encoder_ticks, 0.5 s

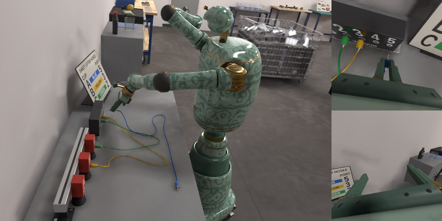R joints 129 3 75 141 5 -136 106, 287 -584 460, 83 -53 -16, -49 -84 25, 110. L joints 91 2 -111 71 -146 72 66, 611 -14 70, 56 0 -83, 0 -100 -1, 14. Torso joints 335. Base. Camera 514 1323 813, -13 -87 -48, -99 9 10
3515,2081,2905,3652,2108,503,3250,110,3082,2072,785,2855,387,2862,2804,14,335,0,0,2048

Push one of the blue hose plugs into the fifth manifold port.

3515,2082,2905,3652,2108,503,3249,110,3078,2074,788,2843,390,2850,2796,0,335,0,0,2048
